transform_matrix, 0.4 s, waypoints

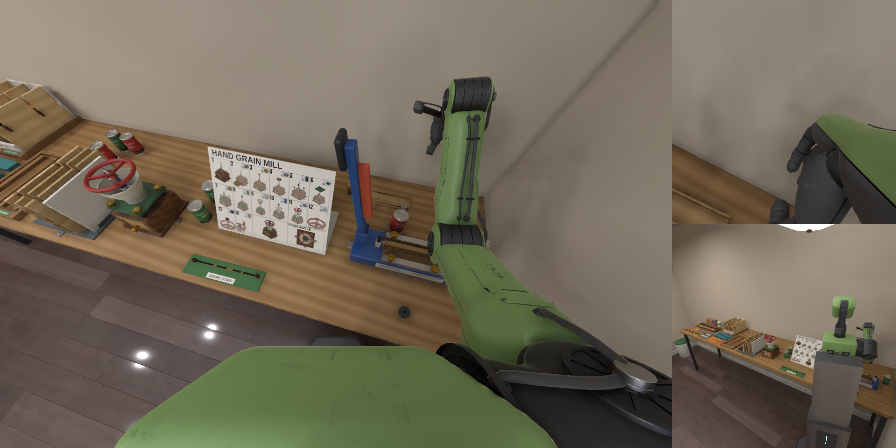R 653 -273 304, 0 0 -100, 93 -36 0, 20, tips 17 23 106, 17 71 107, 6 44 74, -10 40 66. Base. Head 0 58. Camera 119 0 734, 53 0 -85, 0 -100 0
matrix: 0.355 0.935 0.005 0.653 0.935 -0.355 0.003 -0.273 0.004 0.004 -1.000 0.304; gripper: 0.020; thumb: 0.017 0.023 0.106; index: 0.017 0.071 0.107; middle: 0.006 0.044 0.074; ring: -0.010 0.040 0.066
base: 0.000 0.000 0.000
head: 0.000 1.011

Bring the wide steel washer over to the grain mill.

matrix: 0.323 0.946 0.001 0.653 0.946 -0.323 0.005 -0.272 0.005 -0.001 -1.000 0.137; gripper: 0.021; thumb: 0.017 0.022 0.106; middle: 0.006 0.044 0.075
